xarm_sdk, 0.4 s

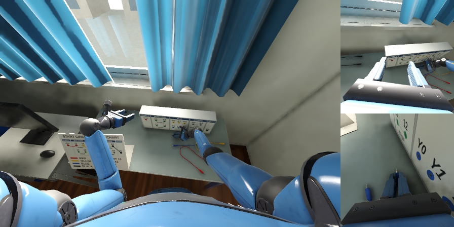R 572 -71 19, 26 70 -67, 94 -34 1, 12. L 532 223 395, 72 -39 -57, -47 -88 0, 60. Base. Camera 104 -4 940, 61 -3 -79, -5 -100 0
right.set_servo_cartesian([571.6, -71.2, 18.8, 179.5, -48.1, 70.3])
right.set_gripper_position(106)
left.set_servo_cartesian([532.5, 223.2, 394.5, 180.0, -55.2, -28.1])
left.set_gripper_position(543)
base.move(0.0, 0.0, 0.0)

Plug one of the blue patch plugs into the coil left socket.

right.set_servo_cartesian([572.8, -71.1, 18.2, 179.4, -48.1, 70.4])
right.set_gripper_position(3)
left.set_servo_cartesian([533.3, 223.1, 394.1, 179.9, -55.1, -28.1])
base.move(0.0, 0.1, 0.0)
